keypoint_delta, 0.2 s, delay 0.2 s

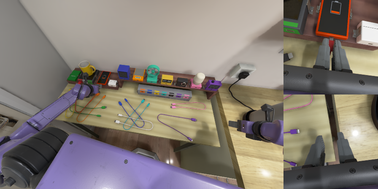R 473 536 165, 7 90 43, 99 0 -16, 28. L -311 622 471, 12 70 71, 99 0 -16, 11. Base. Head 16 57. Camera 680, 0 84 54, 100 0 0

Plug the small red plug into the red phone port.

R500500500 L503501516488498503511498500 B500500500
